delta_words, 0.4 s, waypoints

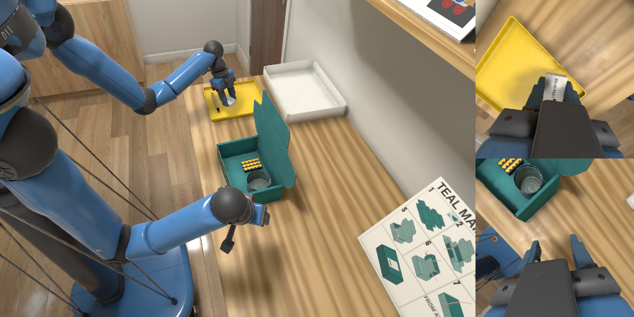R 34 722 424, 27 88 39, 94 -15 -31, 60. L -49 787 1026, 23 97 -7, -66 10 -74, 39. Base. Camera 867, -1 75 66, 100 2 0

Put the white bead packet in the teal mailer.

R right 0 L left 11 up 27 near 147 tipnear 3 ccw 24 tipright 3 close 6 B500500500
